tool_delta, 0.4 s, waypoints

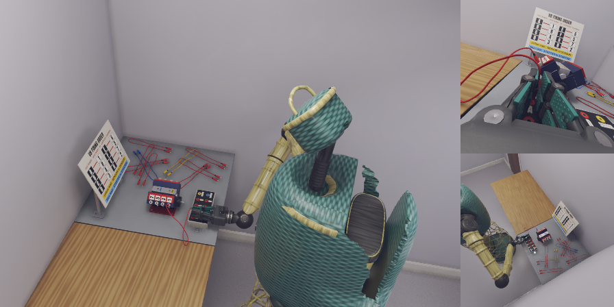R -44 1450 1275, -99 0 14, 14 0 99, 9. Base. Camera 1534, 5 65 76, 100 -8 0

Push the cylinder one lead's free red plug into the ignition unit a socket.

R490500500500500500491 B500500500
